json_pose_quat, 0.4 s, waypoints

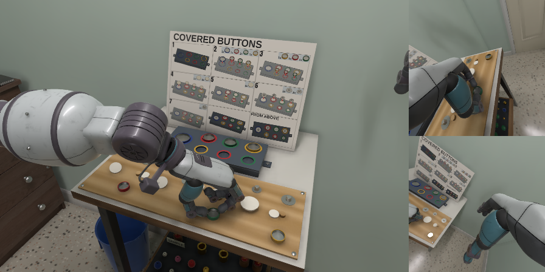R 663 -413 325, 0 0 -100, 100 0 0, 119, tips 21 -14 152, 30 130 154, 6 130 155. L 680 -135 6, 3 -5 -100, -54 84 -5, 10, tips 24 -35 133, 26 -77 136, 9 -54 93. Camera 283 -259 486, 78 28 -55, 33 -94 -1
{"right": {"position": [0.663, -0.413, 0.325], "rotation": [0.000, 0.707, 0.707, 0.000], "gripper": 0.119, "thumb": [0.021, -0.014, 0.152], "index": [0.030, 0.130, 0.154], "middle": [0.006, 0.130, 0.155]}, "left": {"position": [0.680, -0.135, 0.006], "rotation": [0.007, -0.281, 0.959, -0.026], "gripper": 0.010, "thumb": [0.024, -0.035, 0.133], "index": [0.026, -0.077, 0.136], "middle": [0.009, -0.054, 0.093]}}

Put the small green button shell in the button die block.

{"left": {"position": [0.680, -0.135, 0.008], "rotation": [0.009, -0.278, 0.960, -0.027], "gripper": 0.006, "thumb": [0.024, -0.037, 0.132], "index": [0.026, -0.074, 0.134], "middle": [0.009, -0.053, 0.089]}}
